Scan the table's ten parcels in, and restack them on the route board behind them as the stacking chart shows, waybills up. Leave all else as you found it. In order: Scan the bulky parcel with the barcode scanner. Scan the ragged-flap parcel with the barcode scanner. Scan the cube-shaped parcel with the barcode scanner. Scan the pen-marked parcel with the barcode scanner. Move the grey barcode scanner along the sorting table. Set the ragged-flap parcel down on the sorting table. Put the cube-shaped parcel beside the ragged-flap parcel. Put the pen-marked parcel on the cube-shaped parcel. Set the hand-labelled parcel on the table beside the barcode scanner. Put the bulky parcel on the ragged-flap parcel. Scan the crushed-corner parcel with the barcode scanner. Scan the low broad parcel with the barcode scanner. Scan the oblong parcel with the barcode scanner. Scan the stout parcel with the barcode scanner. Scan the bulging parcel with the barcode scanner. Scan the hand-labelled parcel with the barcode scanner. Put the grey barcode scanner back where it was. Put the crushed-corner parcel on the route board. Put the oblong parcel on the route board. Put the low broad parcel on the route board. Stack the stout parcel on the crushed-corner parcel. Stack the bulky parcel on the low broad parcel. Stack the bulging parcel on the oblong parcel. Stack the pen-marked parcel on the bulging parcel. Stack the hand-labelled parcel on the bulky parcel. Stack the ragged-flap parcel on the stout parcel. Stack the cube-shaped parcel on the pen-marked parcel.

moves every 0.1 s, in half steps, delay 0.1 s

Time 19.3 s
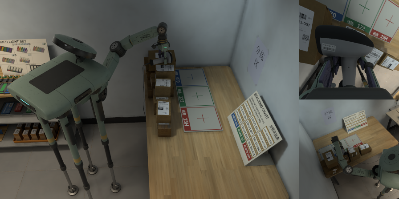C544 R524777649504600492540491409051e440757655

R501538497509496505500
R500538500
R500536500500500500510
R500520500498500501504
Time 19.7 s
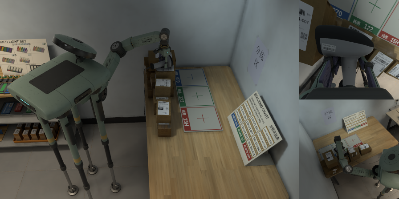C544 R524785648500600501544501410051e441758656

hold
R500500500500500500500
hold
R500500500500500500490
